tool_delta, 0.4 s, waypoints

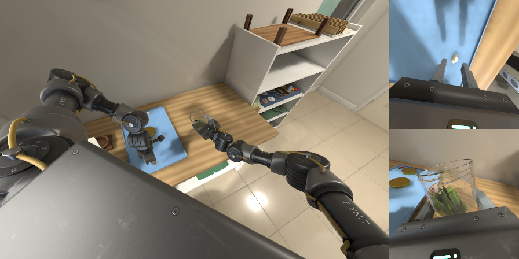R 30 579 491, -52 22 83, 74 -37 56, 82. L -228 667 290, 0 100 0, 44 0 -90, 36. Base. Head 26 53. Camera 721, 0 80 59, 100 0 0

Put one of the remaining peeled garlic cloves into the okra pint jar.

R501500500500500500489 L501500514500499514500
